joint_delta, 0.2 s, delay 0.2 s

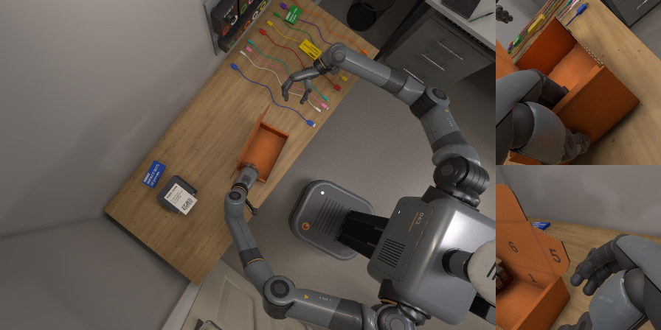R joints 18 56 -11 78 113 -64 -7, 580 -320 971, -19 76 -62, 97 25 0, 45, tips 16 16 123, 26 78 124, 6 78 124, -15 78 121. L joints 76 36 -116 61 -7 34 68, 599 31 853, 11 -6 -99, 5 100 -5, 6, tips 17 -45 122, 26 -69 124, 6 -68 124, -14 -67 121. Torso joints 738. Base. Camera 582 76 2068, 4 -7 -100, -89 -46 0

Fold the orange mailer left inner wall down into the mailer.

R489506508504504500498501t500499500i500500500m500500500r500500500 L496521503518498490500494t500497499i500502500m500501499r500501500 B500500482
